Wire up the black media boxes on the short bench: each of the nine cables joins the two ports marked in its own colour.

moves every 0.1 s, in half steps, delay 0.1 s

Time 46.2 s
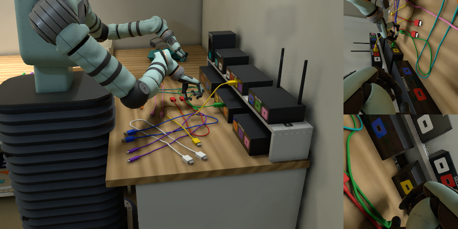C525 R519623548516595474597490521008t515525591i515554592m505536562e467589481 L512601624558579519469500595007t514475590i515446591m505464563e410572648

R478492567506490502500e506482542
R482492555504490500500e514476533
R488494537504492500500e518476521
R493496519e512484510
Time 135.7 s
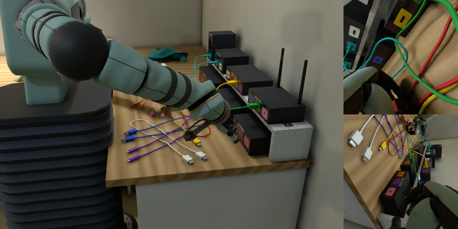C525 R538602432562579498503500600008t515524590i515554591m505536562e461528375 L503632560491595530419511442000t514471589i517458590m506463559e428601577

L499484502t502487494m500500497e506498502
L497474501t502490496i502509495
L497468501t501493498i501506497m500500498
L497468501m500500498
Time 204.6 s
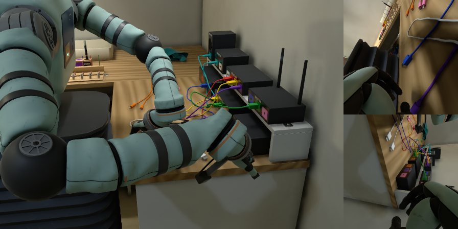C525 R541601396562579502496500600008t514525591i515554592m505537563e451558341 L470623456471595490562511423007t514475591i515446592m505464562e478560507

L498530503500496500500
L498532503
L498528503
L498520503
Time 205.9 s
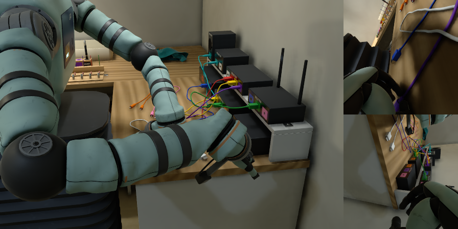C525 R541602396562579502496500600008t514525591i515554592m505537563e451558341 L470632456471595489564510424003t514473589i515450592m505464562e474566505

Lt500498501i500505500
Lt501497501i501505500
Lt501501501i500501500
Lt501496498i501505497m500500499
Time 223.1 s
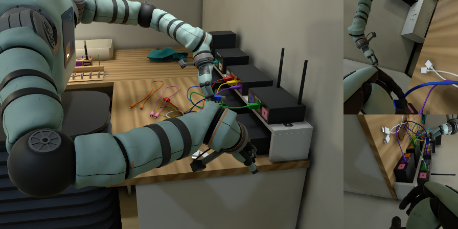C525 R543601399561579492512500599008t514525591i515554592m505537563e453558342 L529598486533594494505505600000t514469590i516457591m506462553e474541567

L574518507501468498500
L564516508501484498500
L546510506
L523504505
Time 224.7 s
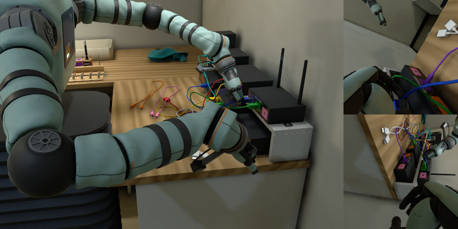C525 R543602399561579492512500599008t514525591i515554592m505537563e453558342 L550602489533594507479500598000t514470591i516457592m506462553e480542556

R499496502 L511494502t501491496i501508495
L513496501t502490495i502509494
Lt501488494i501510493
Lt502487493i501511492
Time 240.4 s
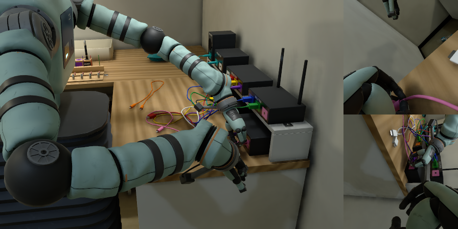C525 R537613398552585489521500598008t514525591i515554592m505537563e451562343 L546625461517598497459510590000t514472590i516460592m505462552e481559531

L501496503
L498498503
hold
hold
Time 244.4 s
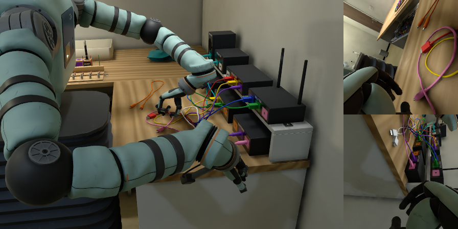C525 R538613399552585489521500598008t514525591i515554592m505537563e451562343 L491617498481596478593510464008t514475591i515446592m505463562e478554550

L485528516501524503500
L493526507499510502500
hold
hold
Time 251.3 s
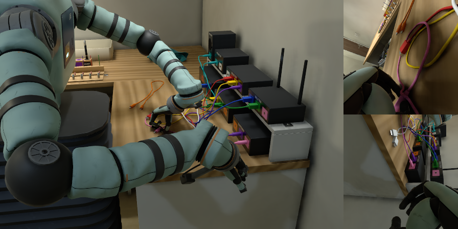C525 R538613399552585489521500598008t514525591i515554592m505537563e451562343 L484632499476596484580510441003t514473590i515452592m505464562e476564545

Lt504477486i505521483
L498500503t504479487m500500497
L498496503t504478487i505521484m500500497
L498490503
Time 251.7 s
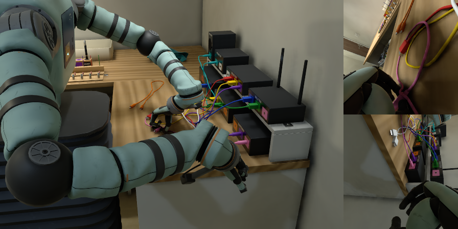C525 R538613399552585489521500598008t514525591i515554592m505537563e451562343 L484632499476596484580510441000t514471588i516453590m505463559e476564545

L497482501t504480488i505520485m500500497
L497474501t504483491i504517488
L499468502t503487494i503514491m500500498
L499468502t502491496i502511494m500500498
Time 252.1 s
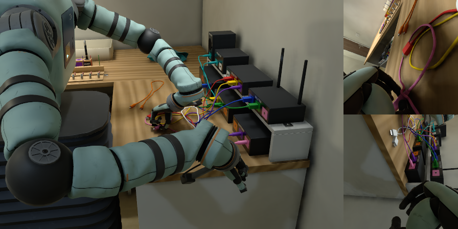C525 R538613399552585489520500598008t514525591i515554592m505537563e451562343 L484629499476596484580510441000t514471589i516453591m505463556e476562546

L499478502m500500498
Li502511493m500499498
hold
hold
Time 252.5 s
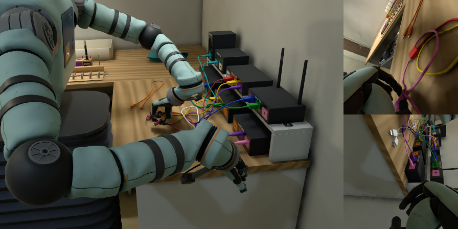C525 R538613399552585489521500598008t514525591i515554592m505537563e451562343 L484625499476596484580510441001t514471589i516453592m505463553e477559547

hold
hold
hold
hold
R509468504497506493500 L503466495500494500500
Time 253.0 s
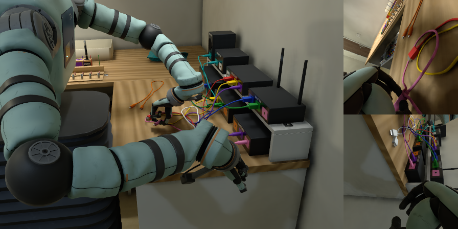C525 R538613399552585489521500598008t514525591i515554592m505537563e451562343 L484625499476596484580510441001t514472590i516453592m505462553e477559547

R520442506497512486500 L513434487500484500500
R519442503497512486500 L534436469500462500500t502488494i502512492
R515454503496510488500 L552452448500442500500t503486492i503514490
R509472504 L561464439500434500500t503484491i503516488
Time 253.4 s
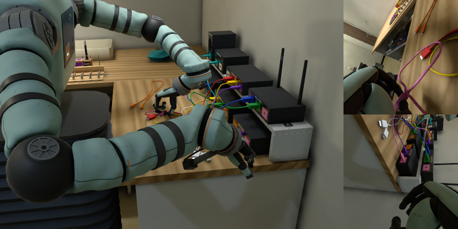C525 R542603399558580483528500596008t514525591i515554592m505537563e452561342 L490614494480596480591510459001t514471589i516453592m505462553e480552547

L563472438500432500500t503481489i503518486
R497496501 L563476438498432499500t503479487i504520484
L561474439498432499500t504478485i505521482
L562474440498430499500e501514477
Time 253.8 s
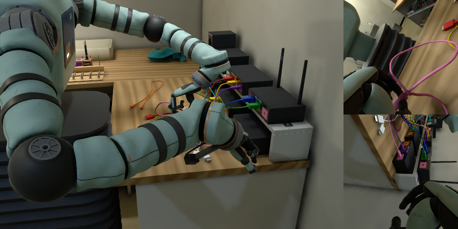C525 R543601399559579482529500596008t514525591i515554592m505537563e452560343 L505608480492596473599511509000t514471589i516454591m505462553e483550541

L562476440499430497500t505478486e501514477
L562476440501430498500t505477485i506523481
L562474440500432500500
L562476440498432499500
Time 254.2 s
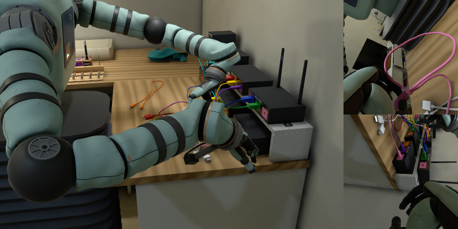C525 R543601399559579482529500596008t514525591i515554592m505537563e452560342 L520603466506596474582511557000t514470589i516453591m505462553e483551536

L564476441499430497500
L563476446499430497500
L562480455499430497500e507480481
L561488475499430497500e505478492
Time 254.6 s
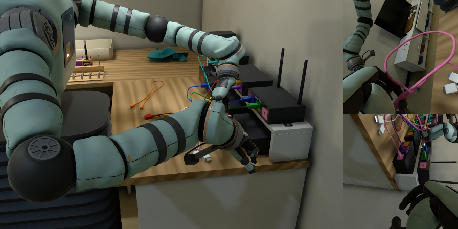C525 R543601399559579482529500596008t514525591i515554592m505537563e452560342 L535598454518596480542510590000t514470589i516454592m505462553e485549530

L561498501499432497500e504482505
L560508532499436497500e503486518
L557518551499444497500e500492522
L553514543499464497500e500502500
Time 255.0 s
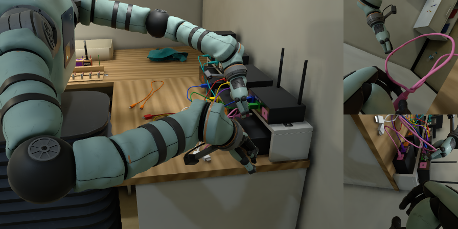C525 R543601399559579482529500596008t514525591i515554592m505537563e452560342 L549599457526596492495510599000t514470589i516454592m505462553e486544531

L543508525498484499500e499510476
L522502510e498510477
L505498503501498498500
Lt504478486i505522482
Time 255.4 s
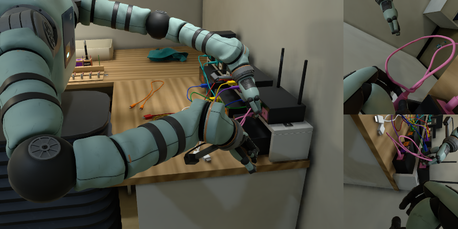C525 R543601399559579482529500596008t514525591i515554592m505537563e452560342 L557601461527596494483511598000t514470589i516454592m505462553e486545529

Lt504481489i505519486m500499499
Lt503485493i503516490m500499498
Lt503489495i503513492
R498496503 L496496502m500501500
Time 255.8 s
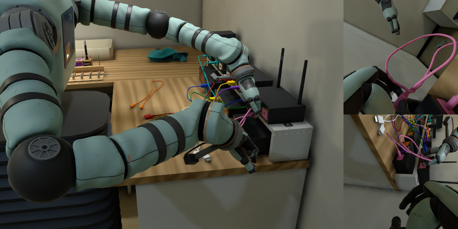C525 R543601399559579482529500596008t514525591i515554592m505537563e452560342 L557601462527596494482511598001t514471590i516453592m505461551e486545529

hold
R498496503
hold
L496496502
hold
L499496502
L502498504500500504500
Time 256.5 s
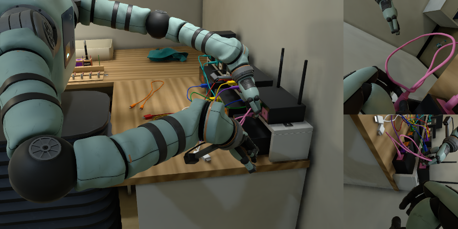C525 R543601399559579482529500596008t514525591i515554592m505537563e452561343 L557601462527596495483511598001t514472590i515454592m505463552e486545530

L504500505
L502498504499500502500
L501496503
L502496501
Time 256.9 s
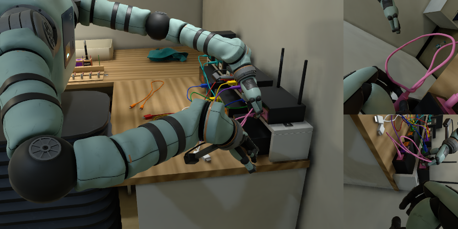C525 R543601399559579482529500596008t514525591i515554592m505537563e452561343 L558602462525597494482511598001t514472590i515454592m505463552e486546527

L503496502
L505496503
L509494504
L509494504t502486493i503514491m500500501
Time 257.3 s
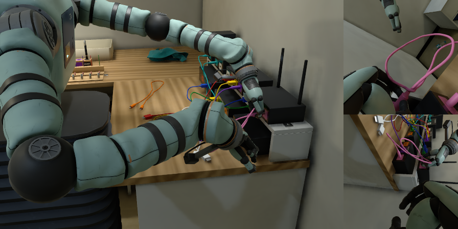C525 R543601399559579482529500596008t514525591i515554592m505537563e452561343 L559602462525597494482511598001t514472590i515454592m505463552e486546525

L507496504t502483492i504516489
L506496506t502481490i504518487
Lt502479488i505520485
Lt502477486i505522483
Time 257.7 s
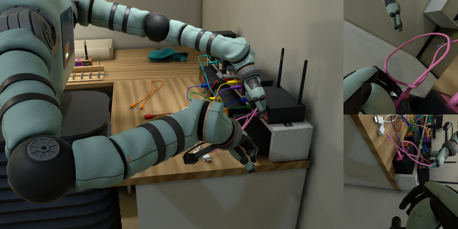C525 R542601399559579482529500596008t514525591i515554592m505537563e453561343 L560601462525597494482511598001t516471590i516454592m505463552e485546522

Lt503476484i506524480
L500496504i506523481
L498496503t502483490i504516488m500500503
L496496502t500496498i501501496m500501507
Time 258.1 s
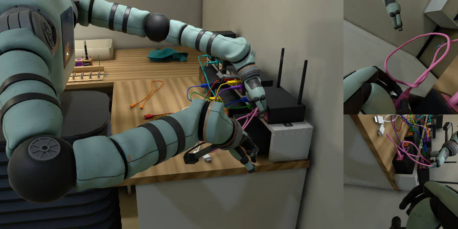C525 R543601399559579482529500596008t514525591i515554592m505537563e453561343 L561601462525597494482511598000t515471590i516454592m505463552e485546522

Lt499505500i499491499m500500507
L496496502t499506501i499490500
L490496501500500496500t499507502i499491501m500500504
L482496498502500494500t499504501i499497500
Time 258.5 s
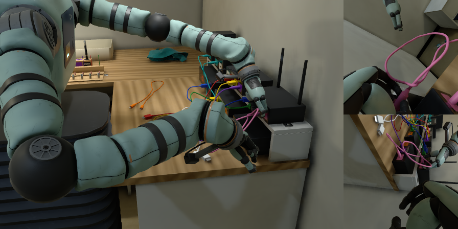C525 R543601400559579482529500596008t514525591i515554592m505537563e453561343 L561601462525597494482511598007t515474590i515447591m505463560e486546523

L476494497503500492500t500501500
L475496498500500493500
Li500501500
hold
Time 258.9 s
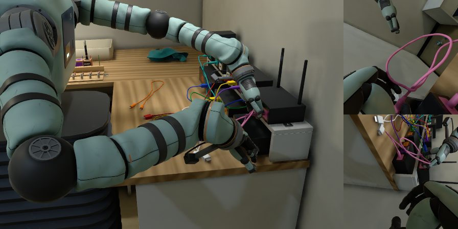C525 R543601399559579482529500596008t514525591i515554592m505537563e452561343 L557601461530595495483510598011t514478591i514443591m505463562e486545530

L497496501500500500500
hold
hold
Lt500499500i500501500
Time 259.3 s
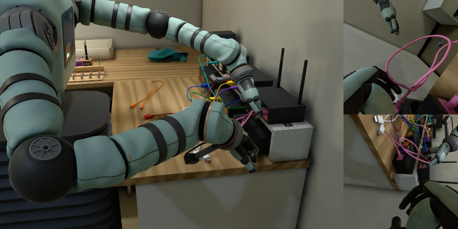C525 R543601399559579482529500596008t514525591i515554592m505537563e452561343 L557601461530595495483511598011t514478590i514444591m505463562e486545531

Lt500495500i500505500
hold
Li500505500
Li500505500
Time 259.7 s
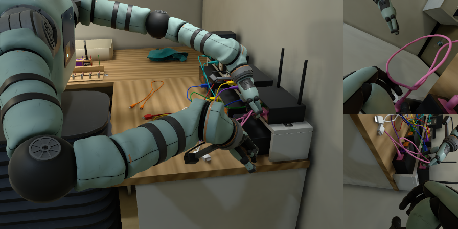C525 R543601399559579482529500596008t514525591i515554592m505537563e452561343 L557601461530595495483511598006t514474591i515447592m505463562e486545531

Lt500499500i501505500
Lt500498500i501505500
L496496502t500497500i501505500
Lt500499500i500505500
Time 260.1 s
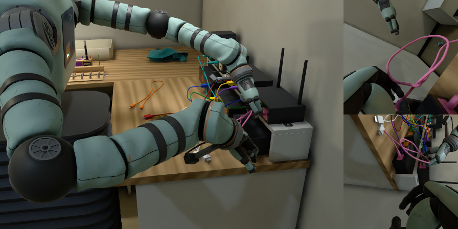C525 R543601399559579482529500596008t514525591i515554592m505537563e452561343 L557601461530595495483511598001t515472591i516453592m505463562e486545531

Lt500502500i500503500
Lt501495497i501504497
Lt501489495i502509494m500500498
Lt502484492i503513491m500500497
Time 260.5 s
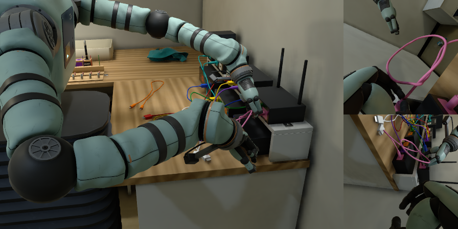C525 R543601399559579482529500596008t514525591i515554592m505537563e452561343 L557601461530595495483511598000t515472591i516456592m505463562e486545531

hold
Lm500500497
hold
Lm500500497
hold
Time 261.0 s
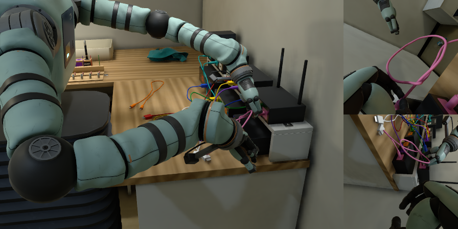C525 R543601399559579482529500596008t514525591i515554592m505537563e452561343 L557601461530595495483511598000t515470590i516457591m506463557e486545531

hold
L501496503t502486492m500500498
L505498503
L510498506
L512496508m500499498
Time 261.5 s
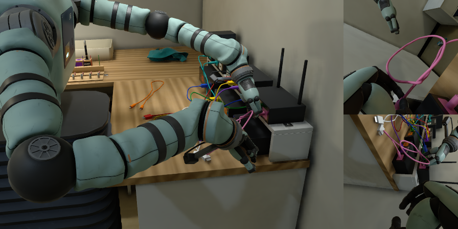C525 R542601399559579482529500596008t514525591i515554592m505537563e452561343 L557601461530595495483511598000t515470590i516457591m506463555e486545530

L510498506
L507498504
L501498503
L496498502
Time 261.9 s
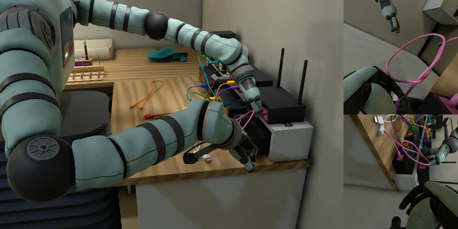C525 R542601399559579482529500596008t514525591i515554592m505537563e453561343 L558601461530595495483511598000t516470590i516457591m506462553e485546528

hold
hold
hold
hold
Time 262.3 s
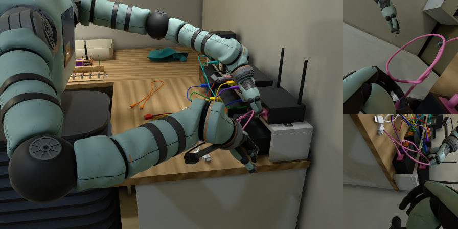C525 R543601399559579482529500596008t514525591i515554592m505537563e453561343 L557601461530595495483511598000t516470590i516457591m506462553e486546530

L502496501
L503496502
L505498503
L507498504
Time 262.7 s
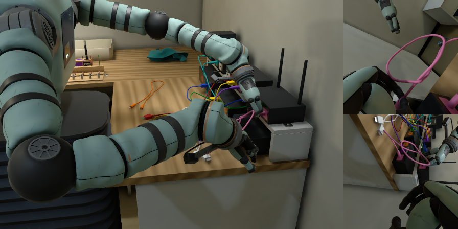C525 R542601399559579482529500596008t514525591i515554592m505537563e453561343 L558601461530595495483511598000t516470590i516457591m506462553e486546529

hold
hold
L501498503
L496498502
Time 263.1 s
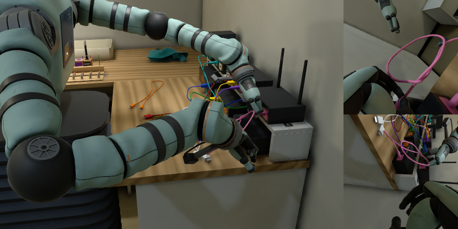C525 R542601399559579482529500596008t514525591i515554592m505537563e453561343 L558601461530595495483511598000t516470590i516457591m506462553e485546528

hold
hold
hold
hold
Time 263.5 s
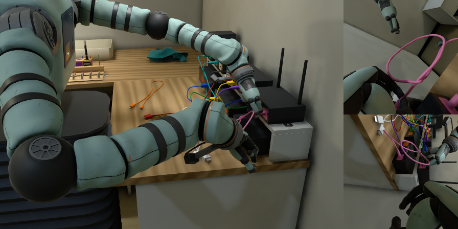C525 R543601399559579482529500596008t514525591i515554592m505537563e453561343 L557601461530595495483511598000t516470590i516457591m506462553e486546529

Lt500487494i502510493
Lt500494497i501502497m500501504
Lt499502500i499493500m500502507
Lt498505501i498490501m500500506
Lt498506501i498490501m499500505
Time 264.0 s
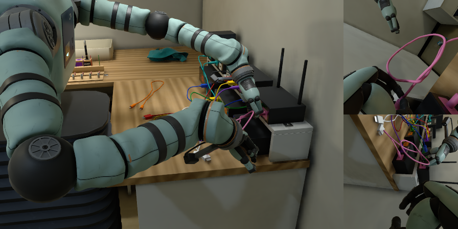C525 R543601399559579482529500596008t514525591i515554592m505537563e452561343 L558601461530595495483511598000t516471590i516453591m506464558e486546529

Lt499505501m499500503
Lt500502500i500498500m500500502
Lm500500501
Lt500499500
hold
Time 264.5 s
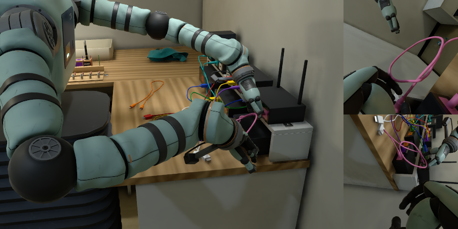C525 R543601399559579482529500596008t514525591i515554592m505537563e452561343 L558601461530595495483511598009t515476591i515445592m505464562e486546529

L487484499
L467460496e506460532
L440454504500504500500
L412468519500514500500
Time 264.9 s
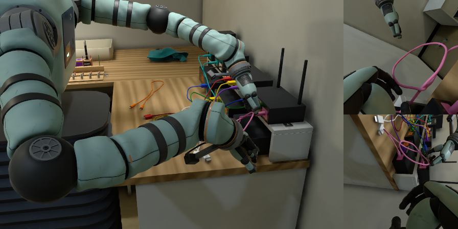C525 R543601399559579482529500596008t514525591i515554592m505537563e452561343 L553596460531595495483511598008t514475591i515446592m505464562e486541533

L402484542500526500500
L409498568500538500500
L417506585499548502500
L424510592499552502500
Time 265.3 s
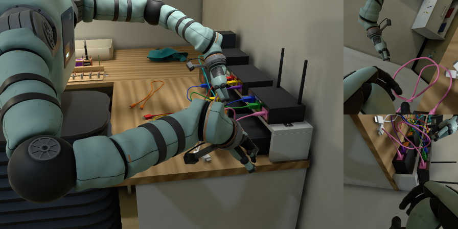C525 R543601399559579482529500596008t514525591i515554592m505537563e452561343 L533594471530595489505510599008t514475591i515446592m505464562e482537552

L427512591500552500500e455528571
L427512591500552500500e456518562
L426510593499554502500e457516556
L426510593499554502500e459512550
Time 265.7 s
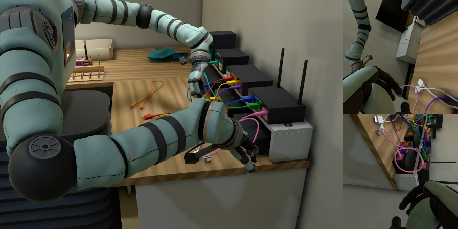C525 R543601399559579482529500596008t514525591i515554592m505537563e452560343 L517597490524595478542510590008t514475591i515446592m505464562e471543569

L429512592500552500500e460504543
L429512592500552500500e462496540
L426512593499554502500
L426512593499554502500
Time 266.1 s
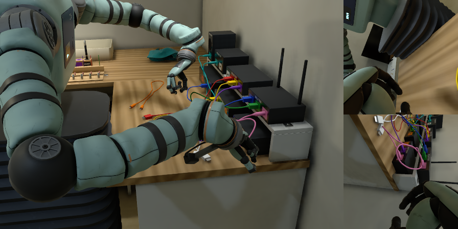C525 R543601400559579482529500596008t514525591i515554592m505537563e452561343 L501600509514594470574510567008t514475591i515446592m505464562e461544580

L429510592502552501500
L429512592502552501500
L426512593499554502500
L426512593499554502500
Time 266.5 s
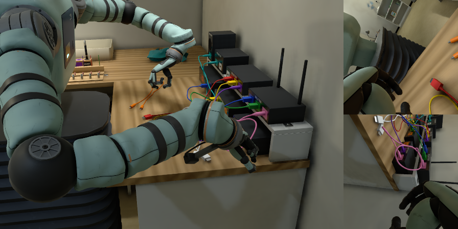C525 R543601400559579482529500596008t514525591i515554592m505537563e452561343 L485603529502594467594510534008t514475591i515446592m505464562e452542588

L429516592502552501500
L431526589502550501500e466488519
L444544573499542502500e474504512
L464566546499526502500
